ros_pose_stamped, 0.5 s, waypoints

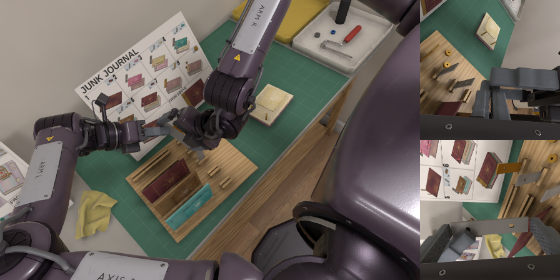R 499 46 209, 71 20 -67, -64 -20 -74, 110. L 526 67 229, -32 -76 -56, -71 -20 67, 2. Base. Camera 118 250 831, 41 -33 -85, -77 -63 -13
right_pose: {position: {x: 0.4992, y: 0.0456, z: 0.2094}, orientation: {x: -0.733, y: 0.547, z: -0.247, w: 0.321}}
right_gripper: {position: 0.1100}
left_pose: {position: {x: 0.5258, y: 0.0671, z: 0.2291}, orientation: {x: 0.774, y: -0.428, z: 0.053, w: 0.464}}
left_gripper: {position: 0.0023}
base: {forward: 0.0000, left: 0.0000, turn_left: 0.000}

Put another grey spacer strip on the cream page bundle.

right_pose: {position: {x: 0.4994, y: 0.0455, z: 0.2095}, orientation: {x: -0.732, y: 0.547, z: -0.247, w: 0.322}}
right_gripper: {position: 0.0884}
left_pose: {position: {x: 0.5258, y: 0.0670, z: 0.2291}, orientation: {x: 0.774, y: -0.428, z: 0.053, w: 0.464}}
left_gripper: {position: 0.0001}
